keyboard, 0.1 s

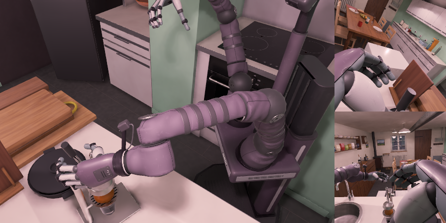R 26 392 881, 20 64 -75, -76 -38 -52, 114, tips 15 -24 137, 21 109 141, 4 109 141, -13 110 136, -28 111 118. L -246 561 439, -65 40 64, 70 0 71, 60, tips 15 -5 140, 21 -79 141, 4 -80 141, -12 -80 136, -27 -83 121. Camera 953, 0 68 74, 100 -1 0

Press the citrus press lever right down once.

L> a10 f6 w16
